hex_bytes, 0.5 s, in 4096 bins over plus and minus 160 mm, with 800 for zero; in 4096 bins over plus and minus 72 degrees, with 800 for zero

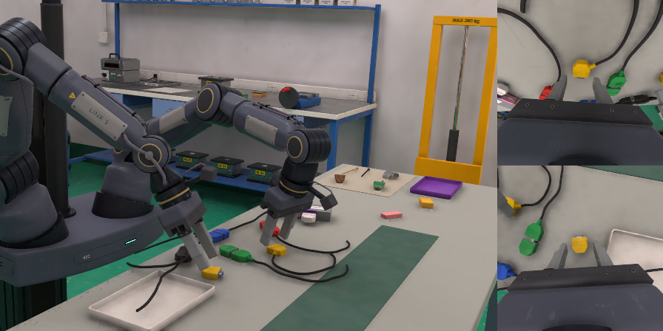R -61 441 1078, 49 86 -11, -21 0 -98, 50. L 75 443 1216, -24 94 25, -71 1 -71, 50. Camera 480, 1 23 97, 100 -4 0

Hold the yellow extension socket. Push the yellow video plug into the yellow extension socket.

7907FD8CC8008008008BD8488078D98008008008BD
